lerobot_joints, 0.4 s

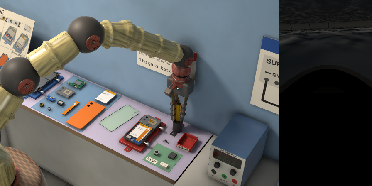R joints 20 43 17 65 0 55 -25, 721 -257 78, 0 0 -100, 9 -100 0, 15. Torso joints 248. Camera -438 -1000 1280, 61 49 -62, 63 -78 0
{"j1.pos": 20.4, "j2.pos": 43.0, "j3.pos": 16.9, "j4.pos": 64.6, "j5.pos": -0.3, "j6.pos": 55.4, "j7.pos": -25.4, "grip.pos": 11, "t1.pos": 248.3}

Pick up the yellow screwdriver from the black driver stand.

{"j1.pos": 20.3, "j2.pos": 40.0, "j3.pos": 15.4, "j4.pos": 64.9, "j5.pos": -0.2, "j6.pos": 59.5, "j7.pos": -25.5, "grip.pos": 0, "t1.pos": 248.3}
